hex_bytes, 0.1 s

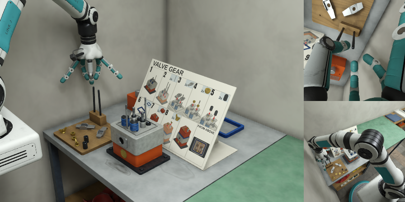R -250 552 1414, 0 100 0, -14 0 99, 38, tips 0 -27 147, 111 -36 131, 16 22 147, -16 22 147, -113 -37 129. Base. Camera 755, -1 42 91, 100 1 0

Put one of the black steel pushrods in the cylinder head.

7FB7FC883800800800D0380081A8008008008007F17EC80180D7EE800800800800800800800
